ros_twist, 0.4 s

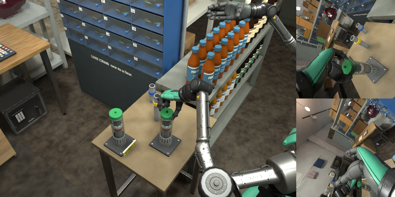R 574 -46 535, -8 99 12, 99 9 -6, 96, tips 15 -12 123, 21 106 124, 4 106 125, -13 107 122, -28 104 102. L 570 270 212, 7 31 -95, -99 11 -4, 48, tips 15 -14 124, 24 -76 125, 6 -77 125, -10 -43 56, -22 -42 51. Camera 102 839 996, 51 -51 -69, -71 -70 -2

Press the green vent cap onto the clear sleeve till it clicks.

right_twist: {linear: {x: 0.000, y: 0.000, z: 0.000}, angular: {x: 0.00, y: 0.00, z: 0.00}}
right_gripper: {position: 0.096}
right_thumb: {thumb_x: 0.000, thumb_y: 0.000, thumb_z: 0.000}
right_index: {index_x: 0.000, index_y: 0.000, index_z: 0.000}
right_middle: {middle_x: 0.000, middle_y: 0.000, middle_z: 0.000}
right_ring: {ring_x: 0.000, ring_y: 0.000, ring_z: 0.000}
right_little: {little_x: 0.000, little_y: 0.000, little_z: 0.000}
left_twist: {linear: {x: 0.000, y: -0.001, z: -0.010}, angular: {x: 0.00, y: 0.00, z: 0.00}}
left_gripper: {position: 0.033}
left_thumb: {thumb_x: 0.000, thumb_y: 0.000, thumb_z: 0.000}
left_index: {index_x: 0.000, index_y: 0.000, index_z: 0.000}
left_middle: {middle_x: 0.000, middle_y: 0.000, middle_z: 0.000}
left_ring: {ring_x: 0.000, ring_y: 0.000, ring_z: 0.000}
left_little: {little_x: 0.000, little_y: 0.000, little_z: 0.000}
